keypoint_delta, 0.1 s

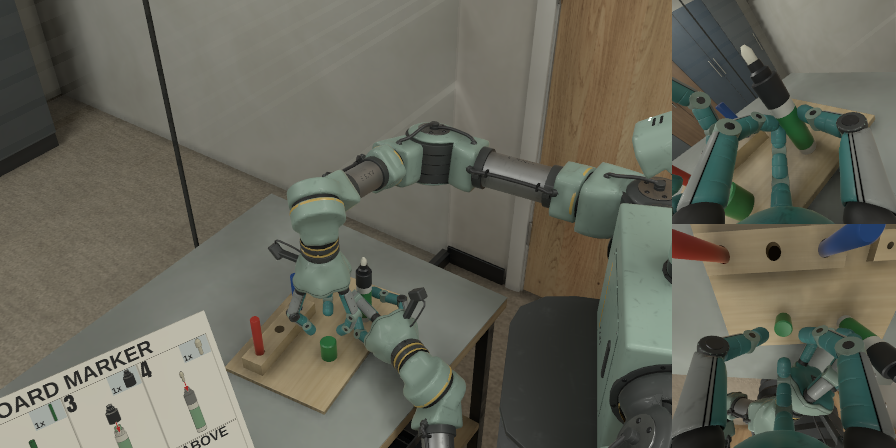R -62 903 904, 1 100 0, 89 -1 45, 40, tips 0 -28 146, 24 14 147, -24 14 147. L -1 929 983, -44 3 90, 90 0 44, 17, tips 0 25 146, 7 -11 141, -6 -11 141. Base. Camera 995, -3 61 79, 100 5 0

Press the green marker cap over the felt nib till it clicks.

R501515499491500499501501499t500501500i500500499m500500499 L500500500487501494513501507t500482492i495511495m505513493 B500500500
